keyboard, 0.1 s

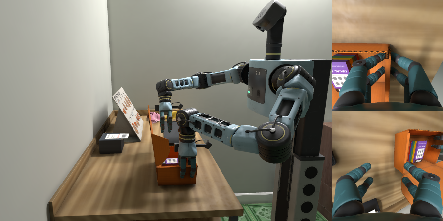R -2 360 1195, 4 90 -43, 6 -43 -90, 68, tips 19 -42 131, 19 42 131, -19 42 131, -19 -42 131. L 76 443 881, 0 100 0, 7 0 -100, 3, tips 19 9 130, 19 -10 130, -19 -10 131, -19 9 130. Base. Camera 490, 0 22 98, 100 1 0

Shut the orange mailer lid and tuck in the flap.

R> a23 f2 w2 k3 x1 L> f1 x3
